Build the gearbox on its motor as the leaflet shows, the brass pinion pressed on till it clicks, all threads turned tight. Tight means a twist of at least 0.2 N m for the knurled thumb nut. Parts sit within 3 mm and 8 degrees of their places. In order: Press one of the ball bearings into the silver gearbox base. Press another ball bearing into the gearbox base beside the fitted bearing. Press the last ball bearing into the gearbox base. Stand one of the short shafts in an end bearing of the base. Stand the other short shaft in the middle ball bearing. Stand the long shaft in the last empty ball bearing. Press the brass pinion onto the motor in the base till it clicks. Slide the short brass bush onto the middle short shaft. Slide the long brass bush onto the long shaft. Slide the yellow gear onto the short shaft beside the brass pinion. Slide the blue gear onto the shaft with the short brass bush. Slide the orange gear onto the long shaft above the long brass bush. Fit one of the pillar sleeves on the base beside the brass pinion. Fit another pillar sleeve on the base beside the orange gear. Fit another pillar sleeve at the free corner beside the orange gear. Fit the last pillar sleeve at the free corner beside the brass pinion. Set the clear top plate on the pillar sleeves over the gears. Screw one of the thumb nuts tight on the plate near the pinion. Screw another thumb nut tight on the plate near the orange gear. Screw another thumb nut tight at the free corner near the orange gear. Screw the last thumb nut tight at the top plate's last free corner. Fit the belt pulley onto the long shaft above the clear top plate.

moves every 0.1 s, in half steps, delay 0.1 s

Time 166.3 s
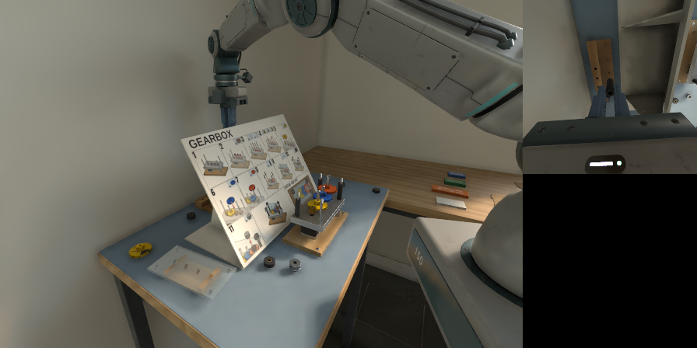C522 R473534430500600500583500444012e521469358

R524396456
R536406444
R551424431e539420425
R564446422
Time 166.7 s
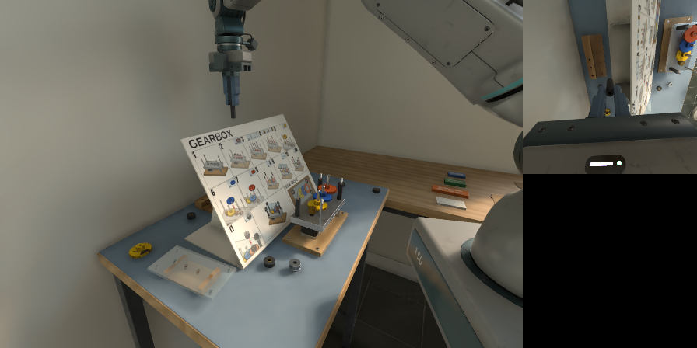C522 R479513420500600500583500444012e527456349

R573480419
R580508420
R580532423
R579546425
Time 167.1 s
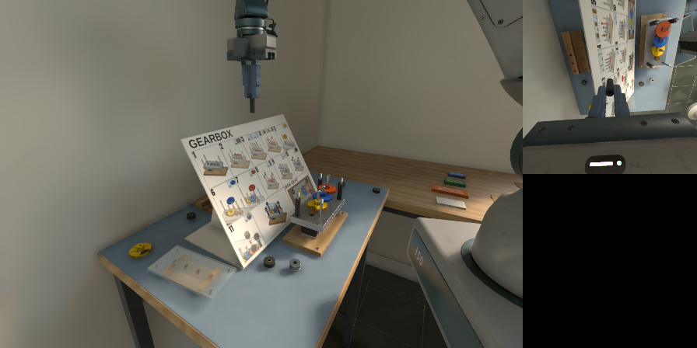C522 R494510404500600500583500444012e539440332

R579558429
R576564433
R574566436
R573568438
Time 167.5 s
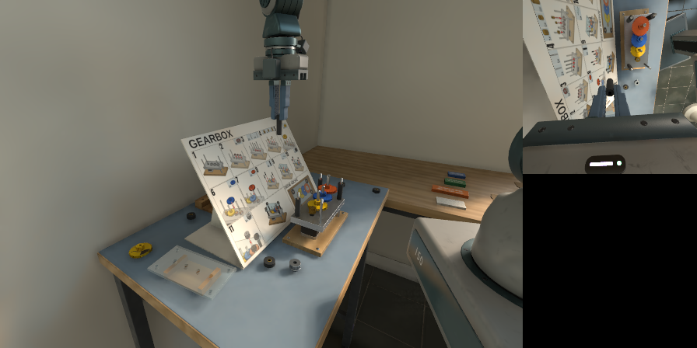C522 R510522390500600500583500444012e553431323

R572570439
R569572440
R566574442
R558572450
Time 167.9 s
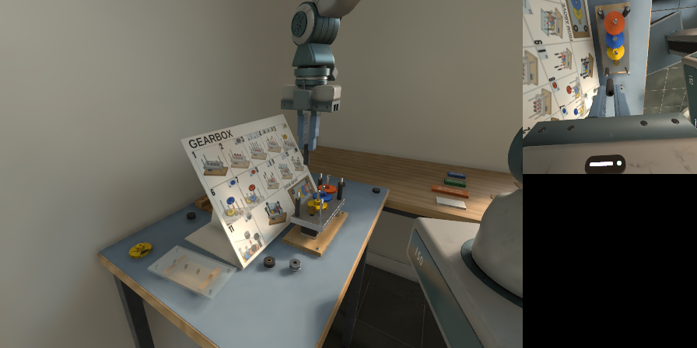C522 R524537378500600500583500444012e564427319

R542558465
R522542481
R508524491
R505512496
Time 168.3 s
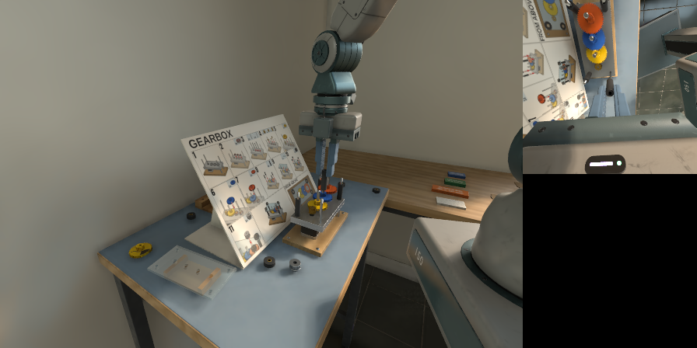C522 R532548371500600500583500444012e565426319

hold
hold
hold
R498500499
R497502498
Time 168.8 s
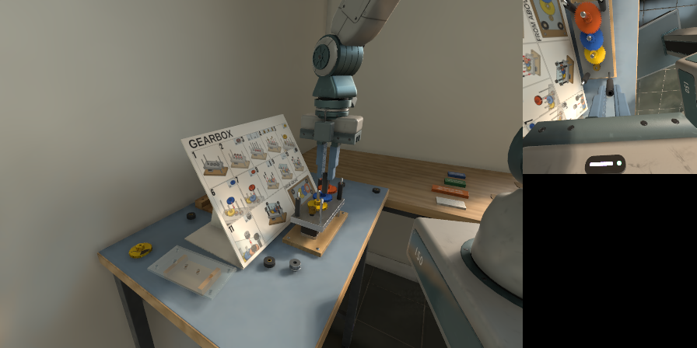C522 R532549371500600500583500444012e564427319

R494506494
R493506493
R494508494
R495508497
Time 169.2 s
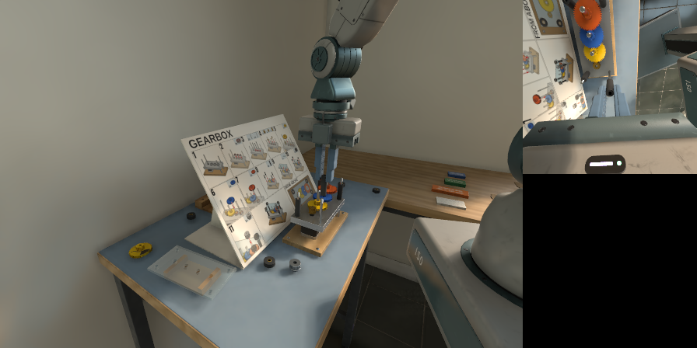C522 R531550370500600500583500444012e563427319

R497510498
R498510499
R502510501499500502500
R502510504496500502500
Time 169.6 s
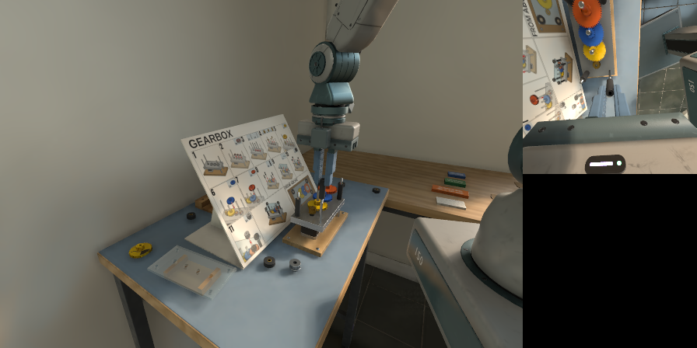C522 R530552369500600500583500444012e561427320

R502510504495500504500
R501508503495500504500
R502508501
R502508501
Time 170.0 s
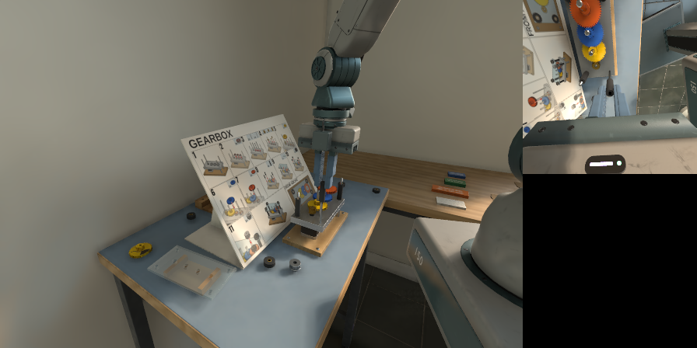C522 R531554370497600496583500444012e560428322

R500508500
R500508500501500498500
hold
R500502500501500498500
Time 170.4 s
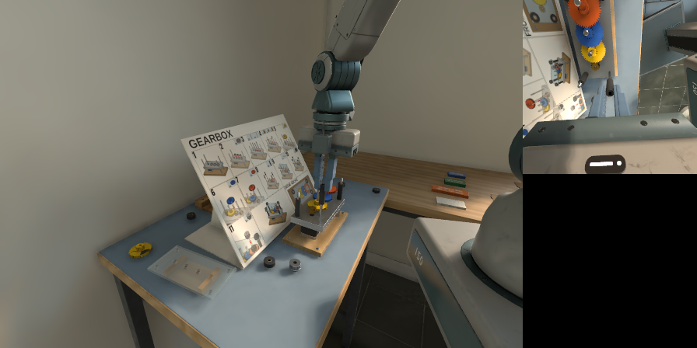C522 R531555370498600497583500444012e558429322

hold
hold
R498516499504500498500
R497534498507500497500
